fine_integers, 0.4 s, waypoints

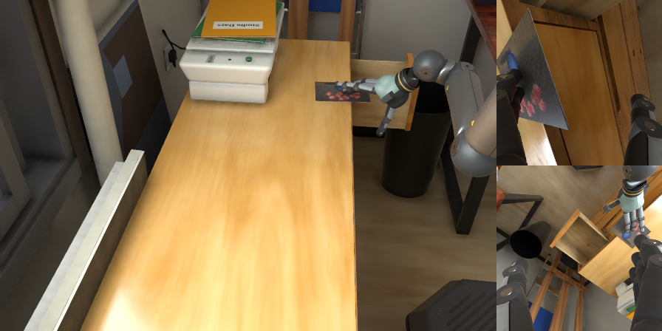R 556 -103 1160, 0 0 -100, 0 100 0, 126, tips 0 -75 145, 23 74 147, 0 74 147, -23 74 147. L 561 95 786, 60 21 -77, -72 -27 -64, 126, tips 0 76 145, 23 -76 146, 0 -76 146, -23 -103 129. Camera -222 1063 1571, 63 -46 -63, -60 -80 -2
55629,-10321,115972,-27,31378,-50,12610,0,-7531,14509,2303,7363,14674,0,7363,14674,-2303,7363,14674,56127,9466,78607,-20749,14504,-5360,12610,0,7630,14509,2303,-7557,14563,0,-7610,14574,-2303,-10251,12896

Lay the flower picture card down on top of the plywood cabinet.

55674,-10317,115930,-26,31388,-73,12610,0,-7528,14510,2303,7360,14675,0,7360,14675,-2303,7361,14675,56567,9899,78392,-20776,14521,-5316,11976,0,7617,14516,2303,-7282,14760,0,-7224,14770,-2303,-10226,12934
